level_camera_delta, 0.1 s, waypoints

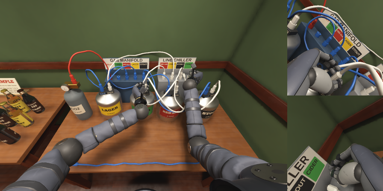R 339 394 675, -9 25 96, 99 -2 10, 0, tips 15 43 123, 24 52 126, 6 51 125, -10 41 60, -21 41 55. L 11 411 539, 55 15 82, 83 0 -56, 16, tips 15 -31 124, 24 -63 125, 6 -61 125, -10 -40 66, -21 -39 59. Base. Camera 682, 0 68 74, 100 0 0

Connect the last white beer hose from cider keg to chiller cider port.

R500500500500500500500t500503500i499498499m501499499r500499501l501500500 L500501501500500500501t500502500i500504500m500499500r500500499l501500499 B500500500
